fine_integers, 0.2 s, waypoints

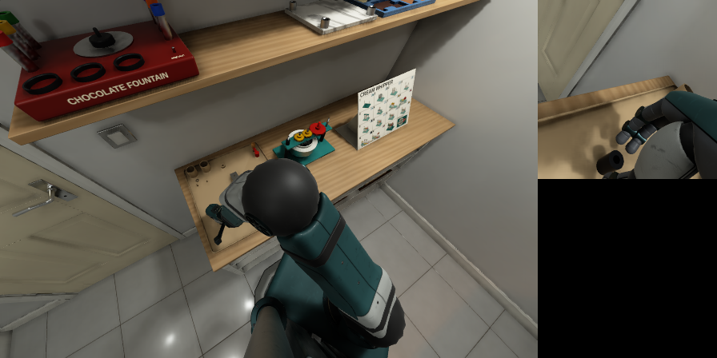R 120 503 40, 0 0 -100, 15 99 0, 33, tips 15 23 125, 24 71 125, 6 71 125. Base. Head 27 59. Camera 0 205 780, 46 24 -86, 46 -89 0
12034,50261,3978,2318,31318,4,3276,1511,2292,12454,2372,7075,12490,635,7061,12526,0,0,0,4776,10309

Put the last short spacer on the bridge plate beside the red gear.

12032,50286,2860,2296,31343,60,3262,1502,2284,12453,2453,7069,12542,637,7058,12530,-1,1,5,4767,10308
